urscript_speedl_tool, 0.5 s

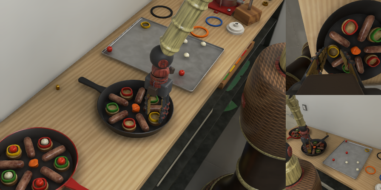R 132 1173 1152, 1 100 0, -84 1 54, 52. Base. Camera 1226, 5 68 73, 100 -7 0

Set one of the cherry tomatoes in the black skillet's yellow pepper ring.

speedl(in_tool([-0.138, 0.021, -0.074, 0.00, 0.01, 0.00]), a=5)
rq_move(177)
set_base([0.000, 0.000, 0.000])
